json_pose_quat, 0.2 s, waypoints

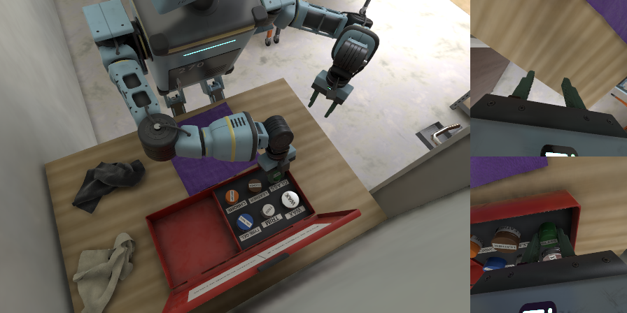R 550 60 892, 26 3 -96, -9 100 1, 33. L 420 290 979, 5 -13 -99, -91 -42 0, 55. Base. Camera 770 -243 1690, -38 24 -89, 44 90 5
{"right": {"position": [0.550, 0.060, 0.892], "rotation": [0.132, -0.042, 0.990, 0.012], "gripper": 0.033}, "left": {"position": [0.420, 0.290, 0.979], "rotation": [0.039, 0.842, -0.535, 0.057], "gripper": 0.055}, "base": [0.000, 0.000, 0.000]}

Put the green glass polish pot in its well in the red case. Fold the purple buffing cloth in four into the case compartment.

{"right": {"position": [0.550, 0.059, 0.892], "gripper": 0.045}}
